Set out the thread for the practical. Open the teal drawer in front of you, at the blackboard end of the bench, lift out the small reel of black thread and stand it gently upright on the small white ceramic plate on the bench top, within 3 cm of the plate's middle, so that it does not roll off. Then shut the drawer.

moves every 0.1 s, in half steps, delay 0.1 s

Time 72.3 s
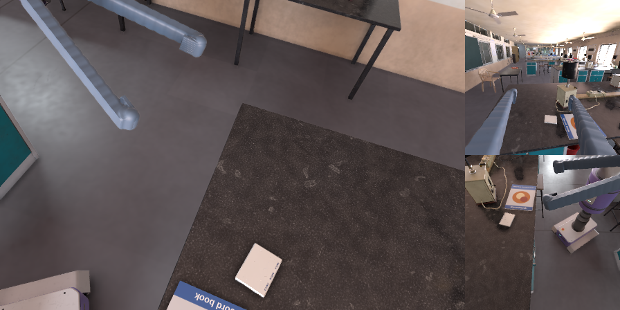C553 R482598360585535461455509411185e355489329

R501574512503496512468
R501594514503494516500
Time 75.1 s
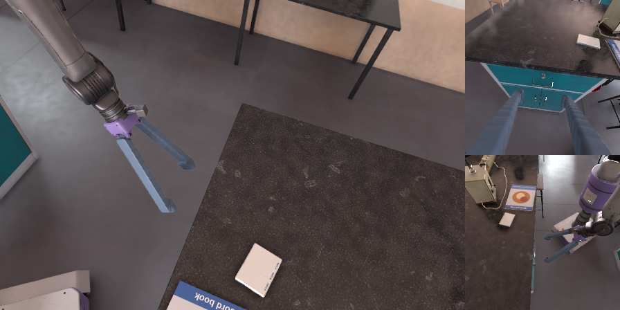C553 R483721378552584485473500404142e402532364

hold
R498494500
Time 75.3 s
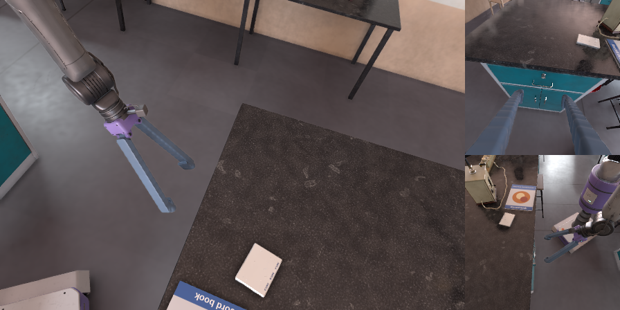C553 R483721378552584485473500404142e402532364

hold
hold
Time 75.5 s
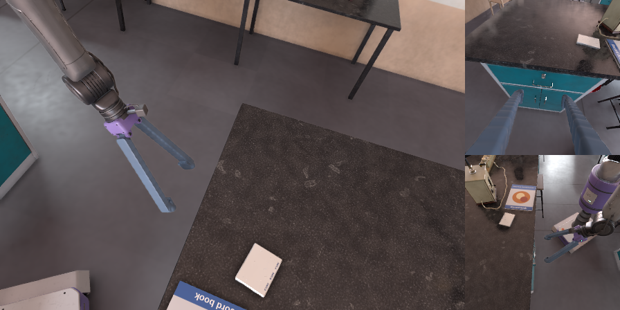C553 R483721378552584485473500404142e402531364

hold
R522518495
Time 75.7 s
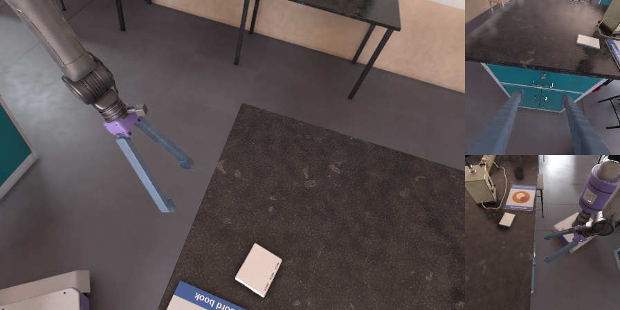C553 R483721378552584485473500404142e402531364

R545540489
R559556484
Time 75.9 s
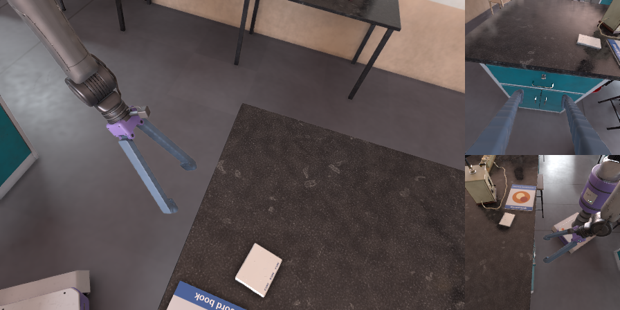C553 R486724378552584485473500404142e404533364

R561552486
R555546486
